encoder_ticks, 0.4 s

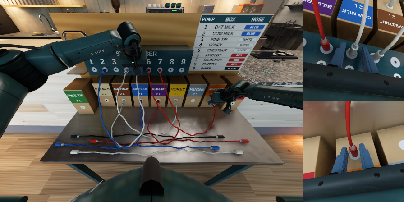R joints 100 58 -123 86 -102 39 -144, 594 -390 867, 52 0 -86, -1 100 -1, 26. L joints 100 22 -86 83 -112 83 -118, 614 75 1071, 56 1 -83, -1 100 0, 34. Torso joints 367. Base. Head 0 41. Camera 113 0 1303, 75 0 -66, 0 -100 0
3188,2712,650,3024,885,2495,410,26,3183,2295,1073,2988,773,2990,708,34,367,0,0,2048,2049,2518

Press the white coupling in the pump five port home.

3188,2712,650,3023,885,2495,410,26,3181,2296,1073,2990,773,2986,703,0,367,0,0,2048,2049,2518
